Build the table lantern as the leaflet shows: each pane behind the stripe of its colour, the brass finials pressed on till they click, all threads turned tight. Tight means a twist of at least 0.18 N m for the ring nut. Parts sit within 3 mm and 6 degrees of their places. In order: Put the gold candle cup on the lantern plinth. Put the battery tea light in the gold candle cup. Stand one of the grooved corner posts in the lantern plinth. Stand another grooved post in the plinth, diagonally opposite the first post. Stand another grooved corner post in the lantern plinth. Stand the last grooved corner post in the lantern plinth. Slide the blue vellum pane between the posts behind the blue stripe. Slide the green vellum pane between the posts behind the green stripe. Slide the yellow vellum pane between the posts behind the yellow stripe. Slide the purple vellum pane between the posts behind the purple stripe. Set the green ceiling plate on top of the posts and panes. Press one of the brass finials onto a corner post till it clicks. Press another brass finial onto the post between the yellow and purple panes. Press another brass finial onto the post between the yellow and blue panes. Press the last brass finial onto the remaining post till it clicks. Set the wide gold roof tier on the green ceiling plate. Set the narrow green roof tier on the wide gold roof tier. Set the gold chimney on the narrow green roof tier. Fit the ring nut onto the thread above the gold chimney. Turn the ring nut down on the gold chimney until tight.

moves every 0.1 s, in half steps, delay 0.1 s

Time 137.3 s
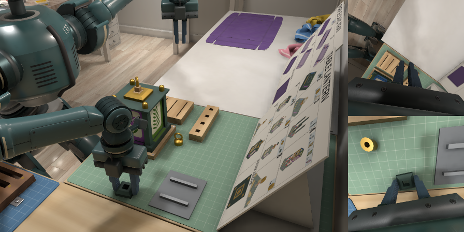C535 R465640375500600499596500471039e403572335 L501593488501600500600499501011e476555557

R502418509e498460508
R503402521500502502500e505450514
R507398545500504502500e521450524
R512408569500506500500e535450534
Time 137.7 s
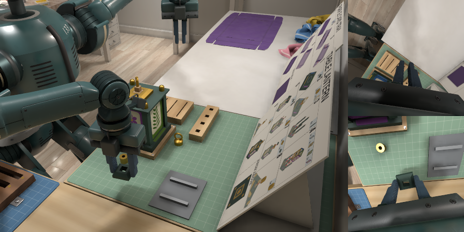C535 R466623377500600499595500470039e403564337 L501593488501600500600499501011e476555557

R514416584500506500500
R513422588500506500500
R514424590500508500500
R514424592500508500500
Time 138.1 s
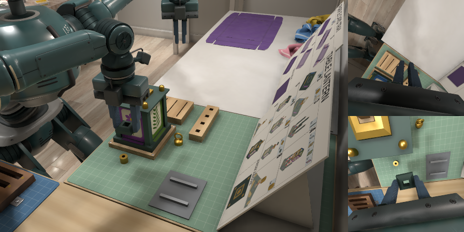C535 R468604394500600499594500466039e411553346 L501593488501600500600499501011e476555557

R513426594500508500500
R512432590502508500500e536452569
R512452583502506500500
R511482571500504500500
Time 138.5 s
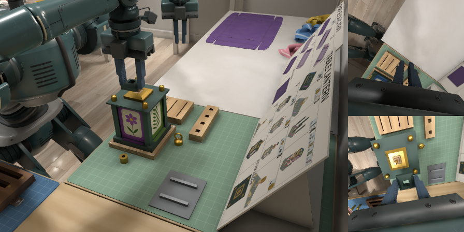C535 R471588415499600499592500460039e421543360 L501593488501600500600499501011e476555557

R506514541500504498500
R503536513
R500544498
R500538498
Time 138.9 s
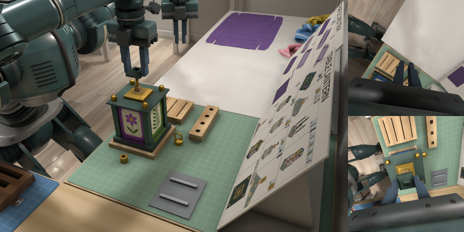C535 R472589425500600499590499457039e425541367 L501593488501600500600499501011e476555557

R500522500
hold
hold
hold
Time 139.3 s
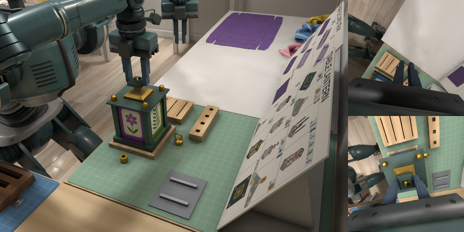C535 R472594424500600499590500457039e426543365 L501593488501600500600499501011e476555557

R500502500
R498506501
R498510501
R500510500
R500510500
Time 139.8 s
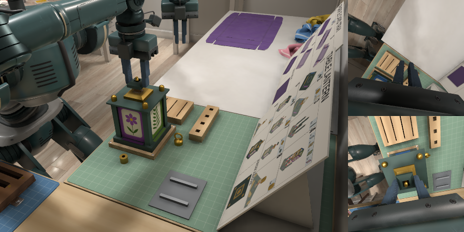C535 R472596425500600499590500457039e426544365 L501593488501600500600499501011e476555557

R500510500
R500508500
R500508500
R500510500
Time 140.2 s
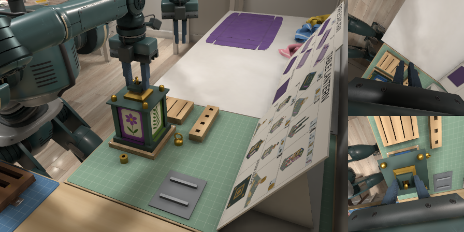C535 R472598425500600499590500457039e427545365 L501593488501600500600499501011e476555557

R500510500
R500508500500500500510
R500504500500500500509
hold
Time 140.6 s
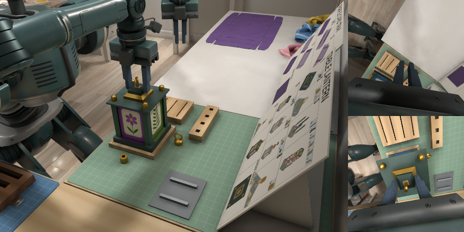C535 R472600425500600499590500457046e427545365 L501593488501600500600499501011e476555557

hold
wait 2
R500474500
R499448498
R494434490504502499500
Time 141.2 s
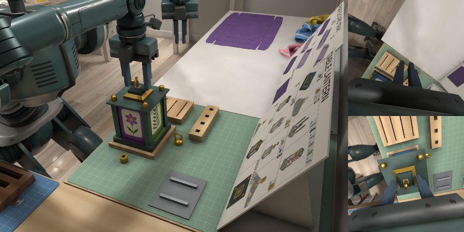C535 R472597425500600499590500457048e427545365 L501593488501600500600499501011e476555557

R489436479512508495500e461482474
R479480451524516485500e434510426
R468532430534522480488e407548386
R464564423536524478500
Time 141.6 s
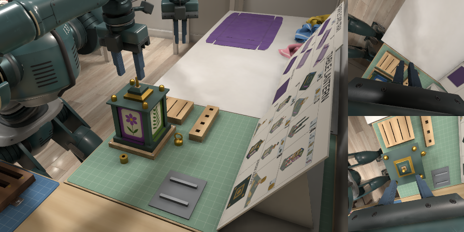C535 R469588417508599512587499450048e418543357 L501593489501600500600499501011e476555557

R468574432532522479500
R476584449525518482500
R483600461518512486500
R491606479508506494500
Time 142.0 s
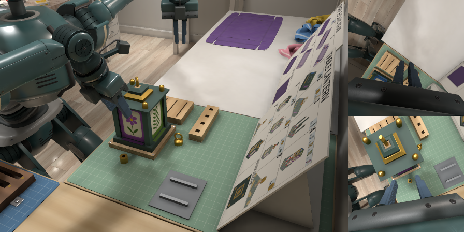C535 R462606403526591531578499437040e396560335 L501593488501600500600499501011e475555557

R498604493502502499500e494538490
R500586500
R498560500
R498532500
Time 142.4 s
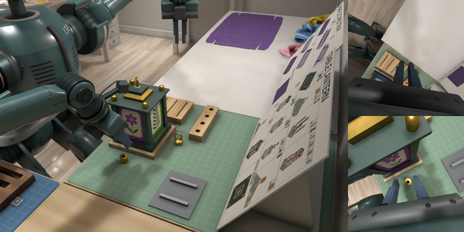C535 R462625402528590533577500436036e392570332 L501593488501600500600499501011e476555557

hold
hold
hold
R502522499
R502542499
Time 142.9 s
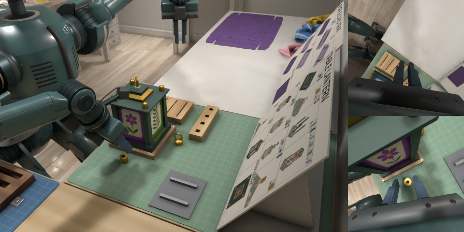C535 R462629402528590533577500436036e392572331 L501593488501600500600499501011e476555557

R500546498
R500536500
R500520500
hold
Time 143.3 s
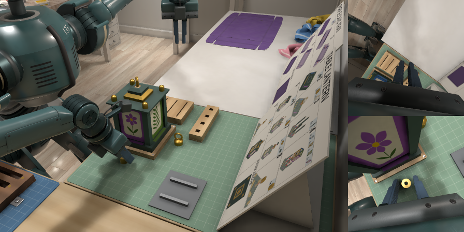C535 R462638402528590533577500436036e393576331 L501593488501600500600499501011e476555557

hold
R500498500500500500479
hold
R500500500
hold
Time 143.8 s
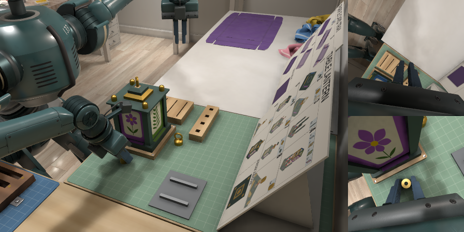C535 R462638401528590533577500436021e394576331 L501593488501600500600499501011e476555557

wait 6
R500502500
hold
hold
R500480500
R500454500
R500422500e489464501
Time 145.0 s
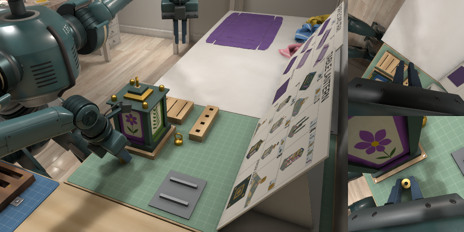C535 R462637401528590533577500436020e393576331 L501593488501600500600499501011e475555557

R500402500e490454506
R501390502
R504386507500500500500
R510390519499500498500
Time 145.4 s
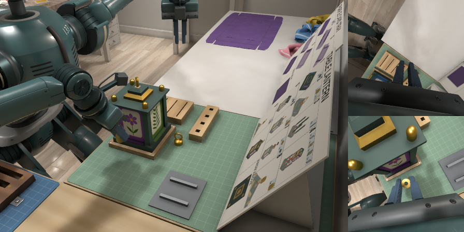C535 R462616402528590533577500436020e391567332 L501593488501600500600499501011e476555557

R518398535497500495500
R527412556496500493500e545438536
R535422573495500488500
R537436582495500486500
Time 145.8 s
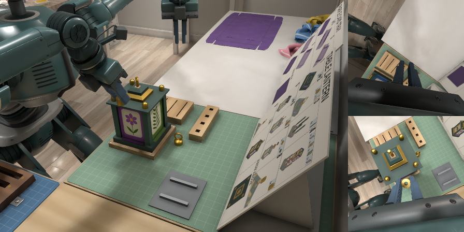C535 R465594409531590531577496436020e397555338 L501593488501600500600499501011e476555557

R536452579495500486500
R524484551
R513510524499500496500
R505514505
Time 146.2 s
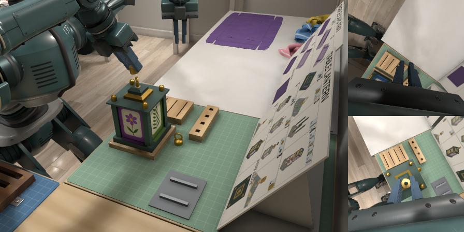C535 R472584425538588528576487436020e408546348 L501593489501600500600499501011e476555557

hold
hold
R498502500
R498506500500496500500
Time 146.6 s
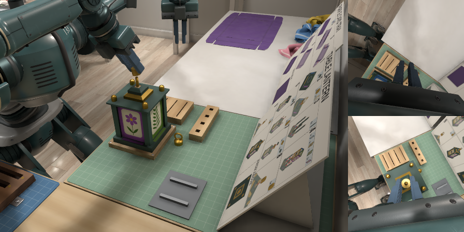C535 R473586426539588528576486436020e409546348 L501593488501600500600499501011e475555557

R500510500500492500500
R500510502500492500500
R500510502500492500500
R498510501
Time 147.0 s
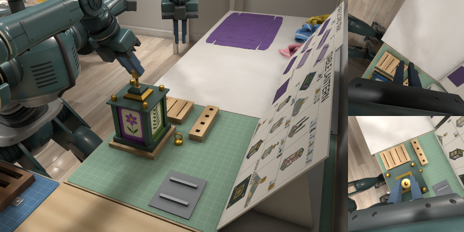C535 R472588426538588530579486440020e410547348 L501593488501600500600499501011e476555557

R498512500
R500512500
R500510500501500502500
R500508500504500509500
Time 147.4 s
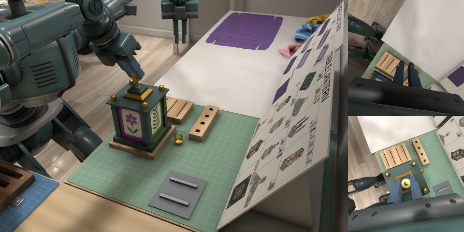C535 R472590426537588530580486441020e410549347 L501593488501600500600499501011e476555557

R502508499505500514500
R502508499506500516500e510504502
R502506499507500514500
R500508500504500509500
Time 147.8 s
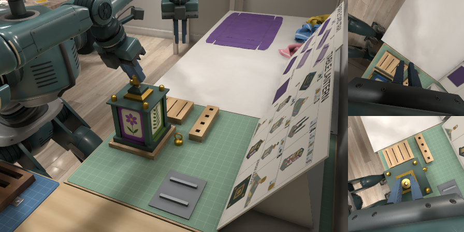C535 R473592426528590534581497441020e412550347 L501593488501600500600499501011e476555557

R500510500
R500510500
R500510500500500500510
R500506500500500500509
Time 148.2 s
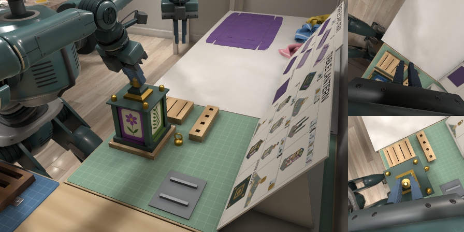C535 R473594426526590535581500441020e413552347 L501593488501600500600499501011e476555557

hold
hold
hold
hold
R500474500
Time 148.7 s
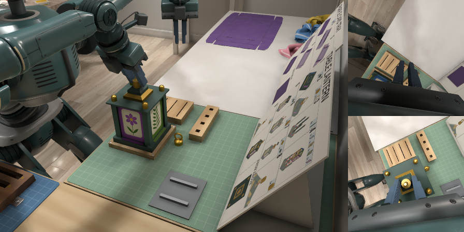C535 R473594426526590535581500441029e413552347 L501593488501600500600499501011e476555557

R502446499500502500500
R509426496495510503500
R518426492490524508500
R534466488483548518500
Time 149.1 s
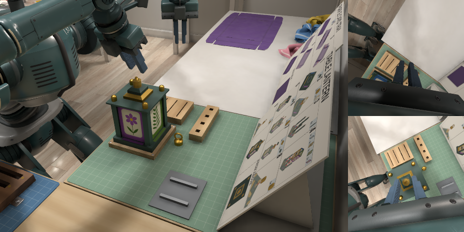C535 R474582425526591531577500437029e413548349 L501593488501600500600499501011e476555557

R546518481478570530511e537452573
R553548478479580536500
R551558478482580537500
R548568481488580540500
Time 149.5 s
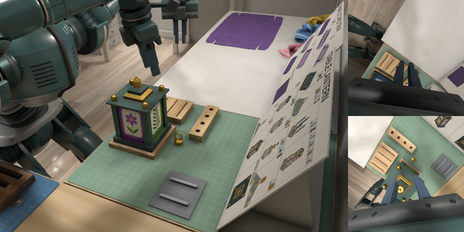C535 R484586421514599506535501406040e420538364 L501593488501600500600499501011e476555557

R547576485494580540500
R546588489501574537500
R541598494504566532500
R526608496505544522500
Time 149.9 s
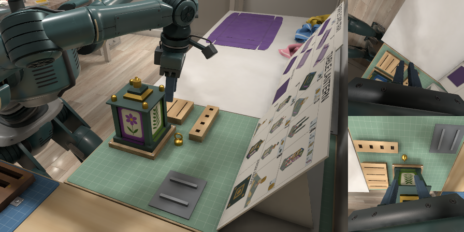C535 R494604418485599504478500403040e435546378 L501593488501600500600499501011e476555557

R511610499502520509500
R504590499500506500500
R502564500
R500532500
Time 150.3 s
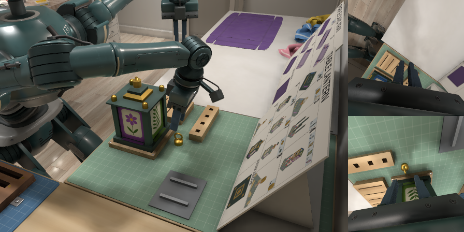C535 R497625418479597508463499407040e442560379 L501593488501600500600499501011e476555557

R500510500500500500500
hold
R500500500
R500502500
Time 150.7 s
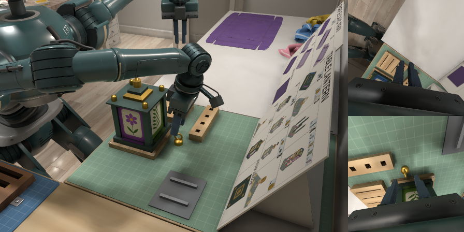C535 R497628418479597508463499407040e443562379 L501593488501600500600499501011e475555557

R500516498e498500500
R499530498
R498542500
R500546500
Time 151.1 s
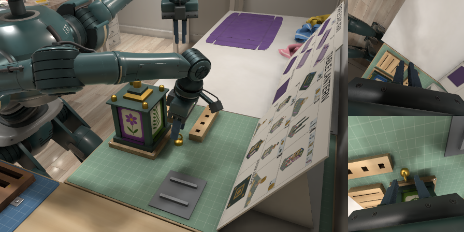C535 R497632418479597508463499407040e443562379 L501593488501600500600499501011e476555557

R500538502
R500526500
R500512500
hold
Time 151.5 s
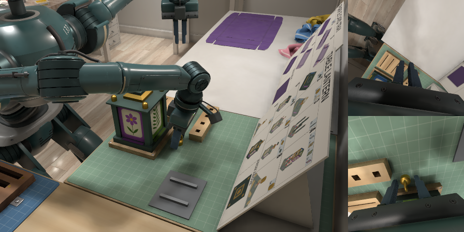C535 R496640418479597508463499407040e444567379 L501593488501600500600499501011e476555557

hold
R500500500500500500474
hold
hold
hold
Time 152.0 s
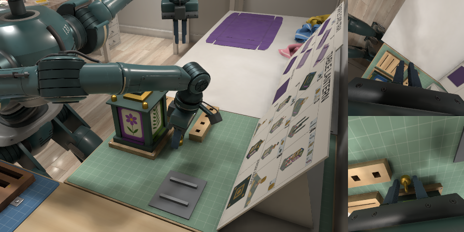C535 R497640418479597508463499407029e444567379 L501593488501600500600499501011e475555557

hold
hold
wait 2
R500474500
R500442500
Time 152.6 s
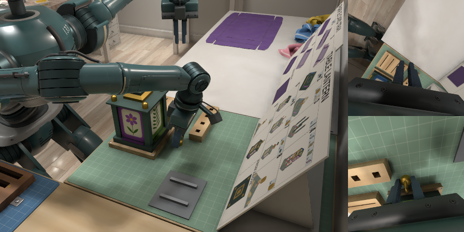C535 R496639418479597508463499407025e444567379 L501593488501600500600499501011e476555557

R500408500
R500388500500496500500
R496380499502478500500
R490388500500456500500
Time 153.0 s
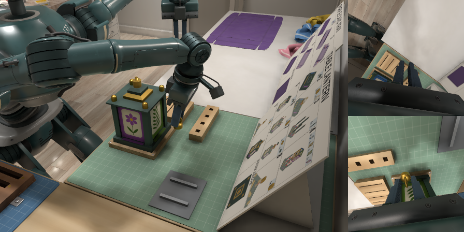C535 R496618418479598507466500406026e442558379 L501593488501600500600499501011e476555557

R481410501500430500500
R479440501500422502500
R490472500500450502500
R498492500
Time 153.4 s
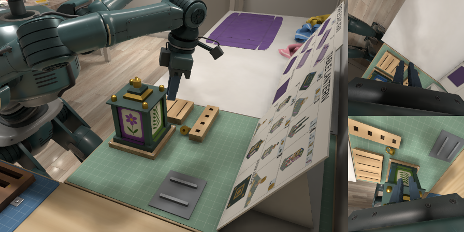C535 R493602418478598498509500400014e439551383 L501593488501600500600499501011e476555557

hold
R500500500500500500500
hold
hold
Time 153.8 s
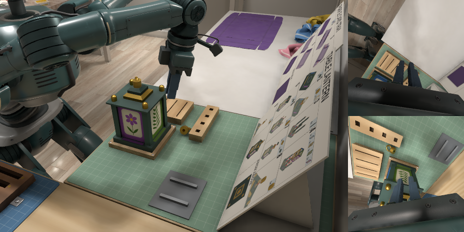C535 R493600418478597496517500401014e439550383 L501593488501600500600499501011e476555557

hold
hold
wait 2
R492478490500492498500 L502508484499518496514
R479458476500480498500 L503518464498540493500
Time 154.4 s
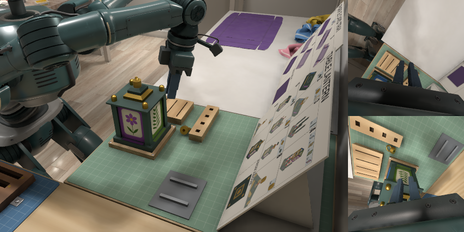C535 R493600418478597496517500401014e439550383 L501593488501600500600499501011e476555557

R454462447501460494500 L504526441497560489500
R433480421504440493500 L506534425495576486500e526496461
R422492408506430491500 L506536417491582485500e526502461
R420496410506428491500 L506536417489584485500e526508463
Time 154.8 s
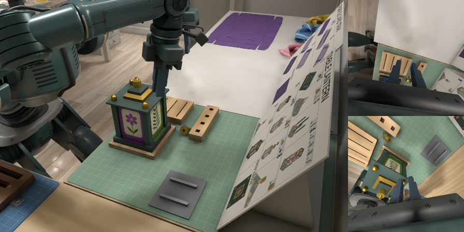C535 R484594407484598492545500410014e430545370 L502598477508600496591492459025e480555550

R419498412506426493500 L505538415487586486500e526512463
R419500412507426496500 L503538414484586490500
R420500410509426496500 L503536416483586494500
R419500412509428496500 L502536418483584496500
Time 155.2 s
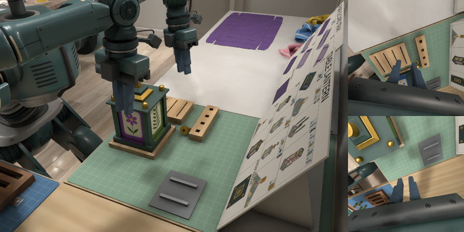C535 R466593387495599491585499448014e409548347 L503607458510598481546479414025e486557542

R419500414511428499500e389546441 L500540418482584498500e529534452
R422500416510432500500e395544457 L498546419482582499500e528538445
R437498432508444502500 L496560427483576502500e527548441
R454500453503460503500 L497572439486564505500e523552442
